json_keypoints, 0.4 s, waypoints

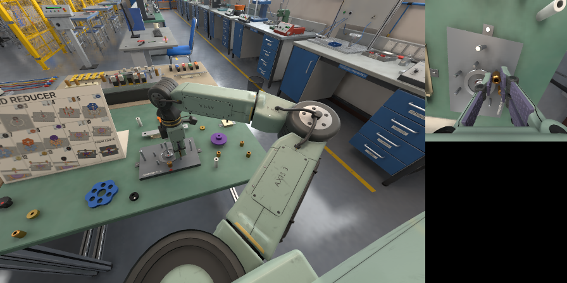R 638 -52 68, 0 0 -100, -99 -10 0, 16. Base. Camera 231 -30 521, 64 -26 -72, -38 -93 0
{"arm": {"points": [637.7, -52.4, 187.7, 655.4, -49.9, 67.7, 619.7, -53.7, 67.7]}, "base": [0.0, 0.0, 0.000]}

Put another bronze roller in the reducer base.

{"arm": {"points": [637.7, -52.5, 185.7, 652.3, -50.5, 65.8, 623.6, -53.6, 65.7]}, "base": [0.0, -0.1, 0.000]}
